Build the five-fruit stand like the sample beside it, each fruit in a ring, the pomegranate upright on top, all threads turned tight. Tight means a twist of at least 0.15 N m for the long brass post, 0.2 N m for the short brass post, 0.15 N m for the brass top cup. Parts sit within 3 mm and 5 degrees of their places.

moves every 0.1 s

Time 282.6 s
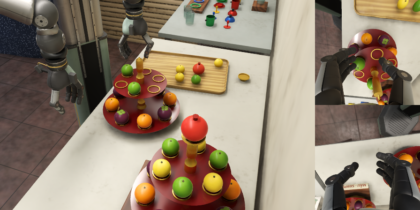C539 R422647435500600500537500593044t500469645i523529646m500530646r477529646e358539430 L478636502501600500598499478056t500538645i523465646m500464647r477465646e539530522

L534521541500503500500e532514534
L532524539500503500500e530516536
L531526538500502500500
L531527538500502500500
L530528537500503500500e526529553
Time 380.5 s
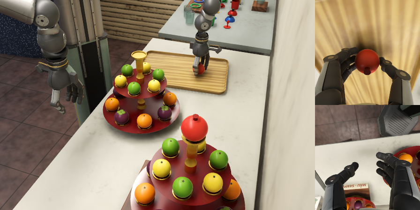C539 R423646435500600500537500593044t500469645i523529646m500530646r477529646e359538430 L546686553500600500455500411051t500534646i523471647m500466647r477471647e561558602

L499496501t500497499i500497500m500503499r500498499
L497483499t500495498i500497499m500504498
L495468496t500492498i500502499m500508498r500503499
L488458489m500508499
L481456481
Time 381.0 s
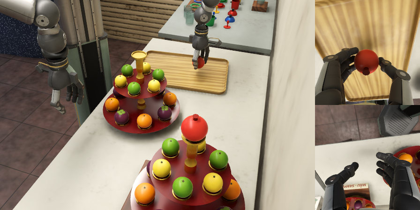C539 R423646436500600500537500593044t500469645i523529646m500530646r477529646e359538430 L543674551500600499455499411051t500533645i523471646m500465647r477470646e560554606

L477457474m500509499
L474460471
L472462470501500500500e509489464
L472463470
L472464469
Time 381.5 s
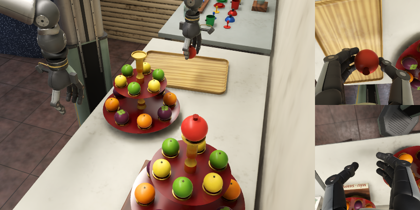C539 R423647435500600500537500593044t500469645i523529646m500530646r477529646e359539430 L530653535501600499455500411050t500533645i523471646m500465647r477471646e564548592

L470465468
Re501501500 L470466468e499476447
L469466467e494464443
L470468467e489463446
L469469467e484465449
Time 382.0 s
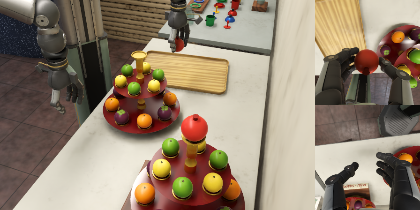C539 R423647435500600500537500593044t500469645i523529646m500530646r477529646e358539430 L514635517501600500455500410050t500533645i523471646m500465647r477471646e562534563

L469469467e480466453
L469469466e478470457
L469471466e473467460
L468472466e471469463
L468473465e471479466
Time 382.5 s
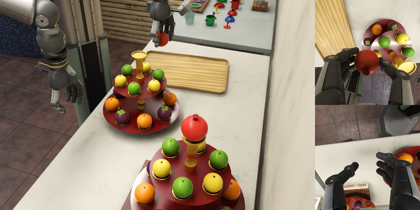C539 R423647435500600500537500593044t500469645i523529646m500530646r477529646e359539430 L497619497501600500456500410050t500533645i523471646m500465647r477471646e548516540

L469474465e471486468
L469478465e471489469
L470482466e470492471
L477491475e476498477
L485499485e486502485
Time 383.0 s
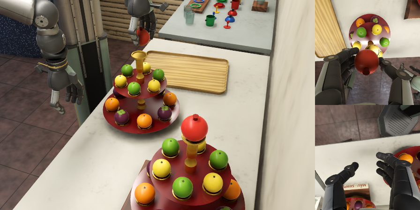C539 R422647435500600500537500593044t500469645i523529646m500530646r477529646e358539430 L481609478501600500456500410050t500533645i523471646m500465647r477471646e533510524

L494502495
hold
hold
hold
L499499501
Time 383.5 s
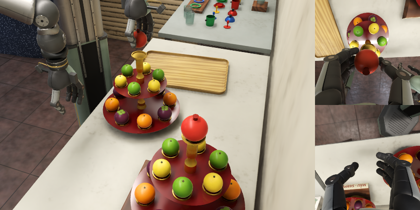C539 R423647435500600500537500593044t500469645i523529646m500530646r477529646e359539430 L480610477500600500456500410050t500533645i523471646m500465647r477471646e532511523

hold
L500504500
L500514498
L500519497
L500517499
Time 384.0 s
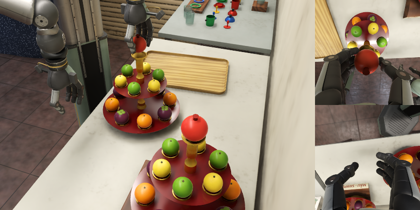C539 R423647435500600500537500593044t500469645i523529646m500530646r477529646e358539430 L479615475500600500455500410050t500533645i523471646m500465647r477471646e531514520

L500511501500500500500t500497500m500505500r500501500
Lt500501500m500501500r500501500
L500500502i500499500m500499500r500499500
Lt500501500
Li500498500m500499500r500498500
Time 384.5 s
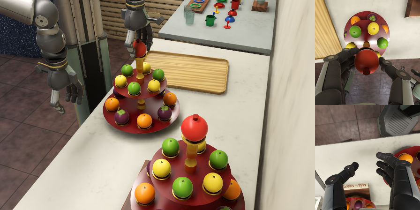C539 R422647435500600500537500593044t500469645i523529646m500530646r477529646e358539430 L479618475500600500455500410054t500535645i523471646m500464647r477470646e531516519

Lt500501500i500498500m500499500r500498500
Lt500505500i500494500m500495500r500494500
Lt500510500i500489501m500492500r500490501
Lt500508500r500490501
Lm500497500r500493500
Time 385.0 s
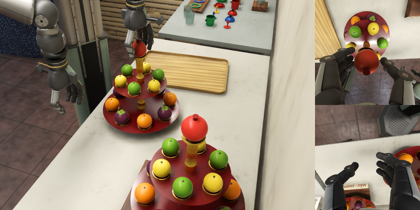C539 R423647435500600500537500593044t500469645i523529646m500530646r477529646e359539430 L480618475500600500455500410068t500542645i523461647m500457647r477460647e531516519

Li500497500
Lt500501500i500498500m500502500
hold
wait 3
L501499503
hold
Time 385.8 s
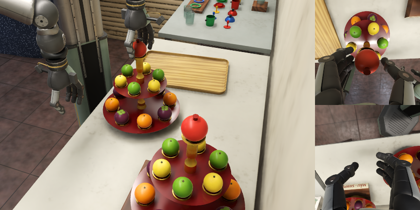C539 R423647435500600500537500593044t500469645i523529646m500530646r477529646e359539430 L480618475500600500455500410068t500543645i523459647m500458647r477458646e531516519

hold
hold
L501485502
L501471503
L505467506
L512471511e505475519
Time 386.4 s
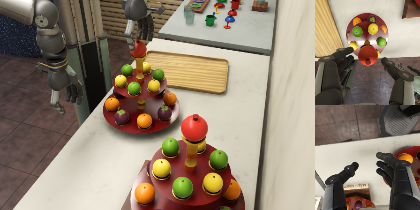C539 R422647435500600500537499593044t500469645i523529646m500530646r477529646e358539430 L481609476500600500455500410068t500543645i523458647m500458647r477458646e532511523

L524482519e511475527
L534493526e521487532
L540504530e529501534
L542512530e529508534
L541517530e527512533
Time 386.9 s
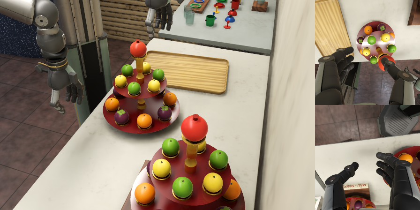C539 R423647435500600500537500593044t500469645i523529646m500530646r477529646e359539430 L498607489500600500455500410068t500543645i523458647m500458647r477458646e544505541

L539519530e525514533
L538520530e523515534
L536520528
L529515523
L521510516e512514520
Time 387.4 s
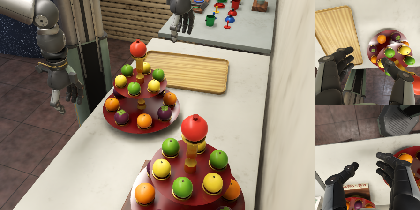C539 R423647435500600500537500593044t500469645i523529646m500530646r477529646e358539430 L518617503500600500455500410068t500543645i523458647m500458647r477458646e556513559

L511505509
L503502503
L499499500500500500500
hold
L497498499t500502500i500498500m500499500r500498500
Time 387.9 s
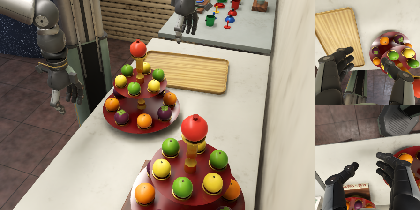C539 R423647435500600500537500593044t500469645i523529646m500530646r477529646e358539430 L521618505500600500455500411068t500543645i523458647m500458647r477458646e557516562

L488494493
L476488485
L467482478t500501500
L462478475
L460476475e475483464
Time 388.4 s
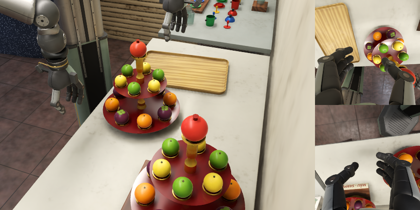C539 R423647435500600500537500593044t500469645i523529646m500530646r477529646e358539430 L510613498500600500455500410070t500545645i523457647m500458647r477457646e551511549

L461476476e474483467
L462479476e473487468
L462483475
L464491476
L466498478
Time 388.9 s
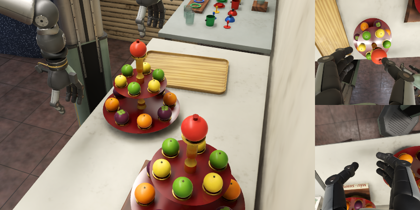C539 R423647435500600500537500593044t500469645i523529646m500530646r477529646e358539430 L487602482500600500455500410070t500545645i523457647m500457647r477457646e536504532

L475504485
L487506493
L496504498
L500501502
hold
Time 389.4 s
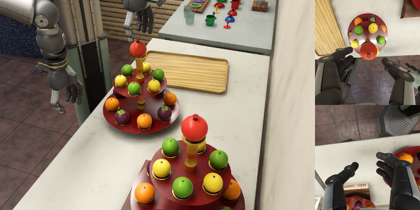C539 R423647435500600500537500593044t500469645i523529646m500530646r477529646e359539430 L480604477500600500455500410070t500545645i523457647m500457647r477457646e531506525

hold
L499510500
L498521498501501500500
L499525499
L500524500
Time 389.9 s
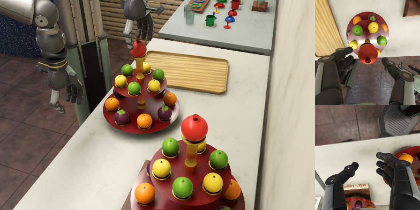C539 R422647435500600500537500593044t500469645i523529646m500530646r477529646e358539430 L479610476500600501455501411070t500545645i523457647m500457647r477457646e530510522

L500519501
L500514502
hold
L500501502
hold
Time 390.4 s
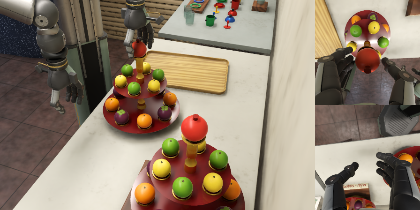C539 R423647435500600500537500593044t500469645i523529646m500530646r477529646e358539430 L479618476500600501455501411070t500545645i523457647m500457647r477457646e530514520

Lt500497500i500503500m500503500r500504500
Lt500493500i500507500m500507500r500507500
Lt500490500i500510500m500510500r500510500
Lt500488500i500512500m500511500r500511500
Lt500488500i500512500m500512500r500512500
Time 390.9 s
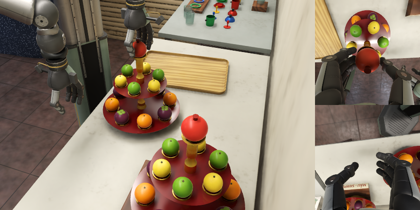C539 R423647435500600500537500593044t500469645i523529646m500530646r477529646e358539430 L479618476500600501455501411053t500536645i523467647m500466647r477467647e530514520

Lt500495500i500507500m500501499r500508500
Lt500498499i500499500m500503499r500498500
Lt500495498i500498499m500506498r500497499
L500498502
L500494502t500493499i500502500m500509499r500502500e498494501
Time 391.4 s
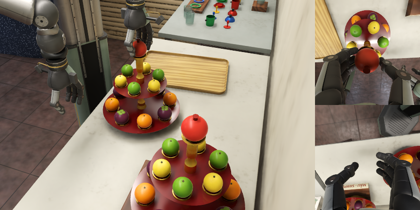C539 R423647435500600500537500593044t500469645i523529646m500530646r477529646e358539430 L479617476500600501455501411052t500534645i523470646m500465647r477469646e530514520

L500493502i500502500
L500496502
hold
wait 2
L501499502
L501500502
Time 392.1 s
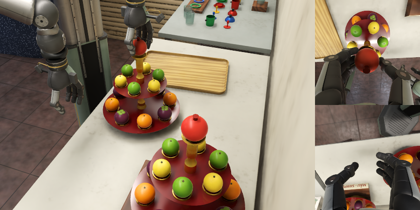C539 R423647435500600500537500593044t500469645i523529646m500530646r477529646e358539430 L479616476500600501455501411051t500534645i523471646m500465647r477471646e530512520

L500501502
L500501502
L500501502
L500501502
L500501502
